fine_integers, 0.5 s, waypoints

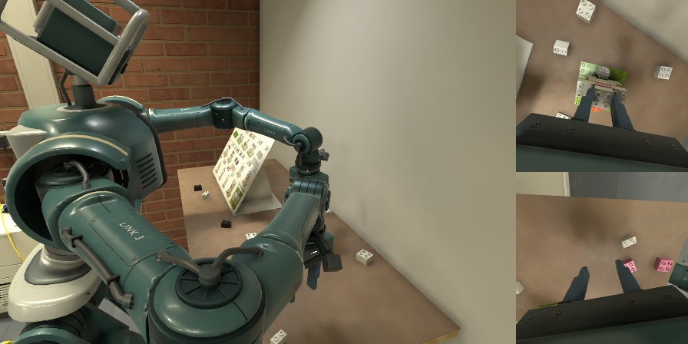R 404 -281 851, 0 0 -100, -96 -27 0, 48. L 550 -28 873, 12 3 -99, 28 -96 0, 30. Base. Camera 191 -659 1287, 28 88 -39, 95 -30 0
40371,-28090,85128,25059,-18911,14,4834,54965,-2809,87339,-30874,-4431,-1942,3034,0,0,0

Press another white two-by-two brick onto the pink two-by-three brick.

40368,-28010,85145,24997,-18886,5,4834,55006,-2701,87142,-30788,-4403,-2133,2110,-56,25,0
